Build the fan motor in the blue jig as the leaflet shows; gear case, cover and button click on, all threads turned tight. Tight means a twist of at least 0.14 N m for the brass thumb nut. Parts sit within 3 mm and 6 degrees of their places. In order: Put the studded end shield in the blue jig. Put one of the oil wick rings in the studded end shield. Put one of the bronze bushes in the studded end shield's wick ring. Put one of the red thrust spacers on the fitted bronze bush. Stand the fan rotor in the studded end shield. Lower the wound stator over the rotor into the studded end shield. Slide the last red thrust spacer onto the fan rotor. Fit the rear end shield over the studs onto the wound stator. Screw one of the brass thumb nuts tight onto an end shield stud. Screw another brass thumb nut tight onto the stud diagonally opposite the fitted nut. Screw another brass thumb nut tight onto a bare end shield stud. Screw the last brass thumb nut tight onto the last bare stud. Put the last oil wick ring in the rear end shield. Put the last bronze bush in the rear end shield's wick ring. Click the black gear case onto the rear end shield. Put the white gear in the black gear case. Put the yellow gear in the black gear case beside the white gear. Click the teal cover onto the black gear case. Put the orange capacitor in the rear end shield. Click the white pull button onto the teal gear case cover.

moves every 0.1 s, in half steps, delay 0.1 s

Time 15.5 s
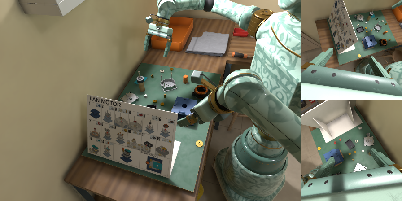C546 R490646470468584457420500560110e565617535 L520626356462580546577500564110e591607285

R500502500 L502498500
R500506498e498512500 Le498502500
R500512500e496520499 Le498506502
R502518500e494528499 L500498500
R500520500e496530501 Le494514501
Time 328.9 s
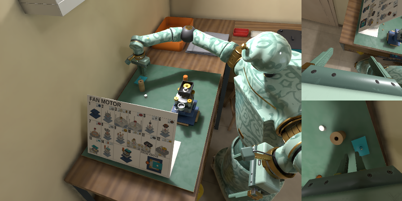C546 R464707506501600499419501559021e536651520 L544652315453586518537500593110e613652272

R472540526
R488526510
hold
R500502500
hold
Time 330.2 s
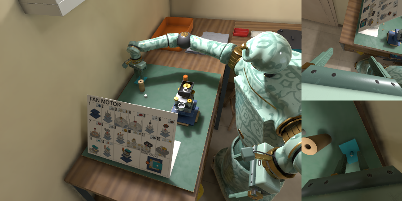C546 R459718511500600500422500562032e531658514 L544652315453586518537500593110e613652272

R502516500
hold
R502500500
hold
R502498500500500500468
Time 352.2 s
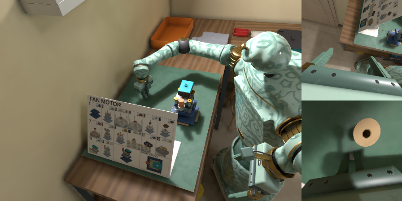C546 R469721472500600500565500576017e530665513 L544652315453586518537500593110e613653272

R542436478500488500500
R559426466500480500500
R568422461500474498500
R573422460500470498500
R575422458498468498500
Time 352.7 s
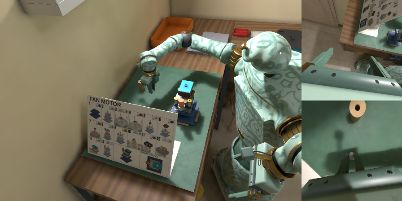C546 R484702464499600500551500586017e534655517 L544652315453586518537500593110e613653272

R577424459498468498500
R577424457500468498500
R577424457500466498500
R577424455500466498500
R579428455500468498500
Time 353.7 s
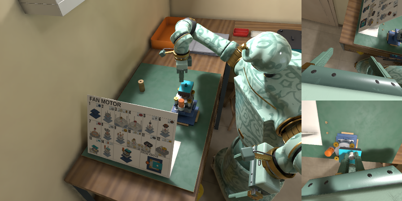C546 R523668443499600501502499600017e535636510 L544652315453586518537500593110e613653272

R520508489
hold
hold
hold
hold
hold
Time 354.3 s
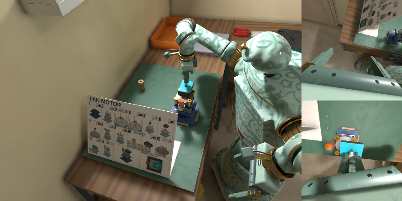C546 R525669441500600501501499600017e534637510 L544652315453586518537500593110e613653272

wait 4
R502506498
R503514496
R502514498
R502512500
R502510500
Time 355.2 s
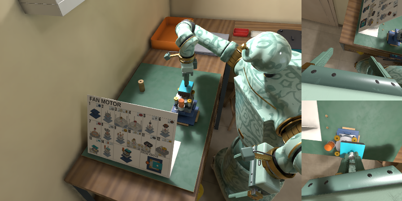C546 R525672441500600501501499600017e533638510 L544652315453586518537500593110e613653272

R502510500
R502514500
R500516500
R500518500
hold
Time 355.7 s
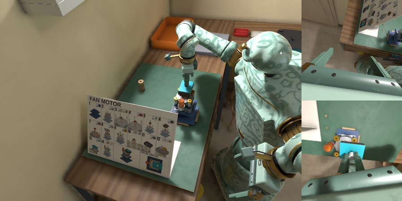C546 R526673441500600501501499600017e533639510 L544652315453586518537500593110e613653272

hold
R502506500
R502512500
R502516500
R502518500
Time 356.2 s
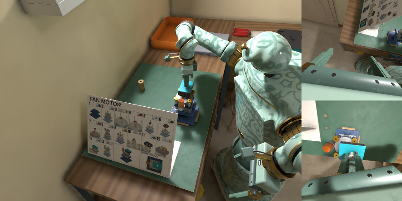C546 R525674441500600500501500600017e533640510 L544652315453586518537500593110e613653272

R502520500
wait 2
R502522500
hold
R502522500
hold
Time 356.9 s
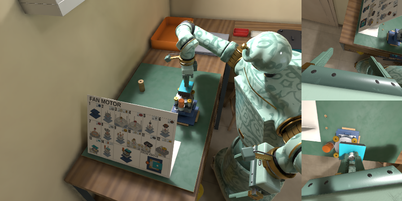C546 R525674441499600500501500600017e533640510 L544652315453586518537500593110e613653272

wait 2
R500514500
R500508500
R500502500
R502496500
hold
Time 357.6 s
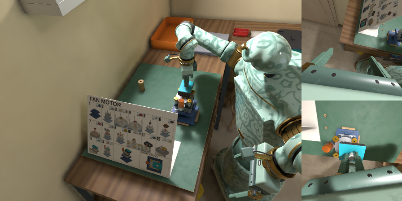C546 R525674441501600501501499600017e533640510 L544652315453586518537500593110e613653272

R502494500
hold
hold
R502494500500500500540
R502494500500500500540
R500498500500500500526
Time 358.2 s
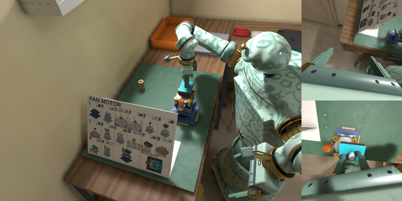C546 R526674441500600500501500600057e533639510 L544652315453586518537500593110e613653272

hold
R500490500
R502470500
R510454503
R523450507
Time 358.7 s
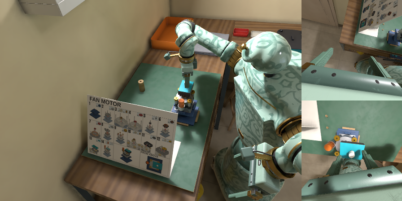C546 R526670441500600500501500600060e533638510 L544652315453586518537500593110e613653272

R544448517
R567444526
R582442532
R588444533
R579460530
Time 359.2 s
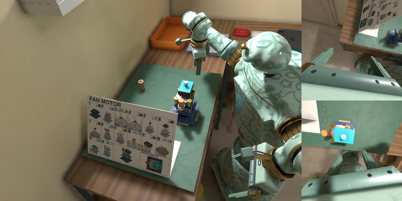C546 R543654448500600500501500600060e541629514 L544652315453586518537500593110e613653272

R559478523
R536492513
R515498506
hold
hold
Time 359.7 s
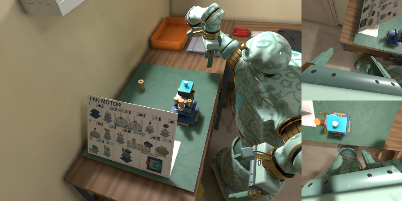C546 R551652451500600500501500600060e543628516 L544652315453586518537500593110e613653272

hold
hold
hold
hold
hold
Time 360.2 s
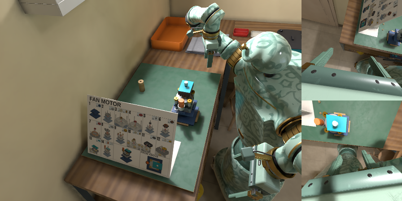C546 R551652451500600501501499600060e543628516 L544652315453586518537500593110e613653272

hold
hold
hold
hold
hold
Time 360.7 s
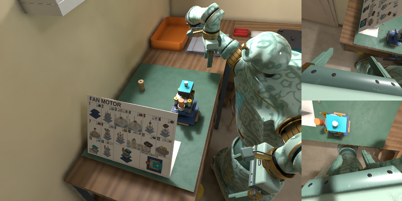C546 R551652451500600501501499600060e543628516 L544652315453586518537500593110e613653272

done
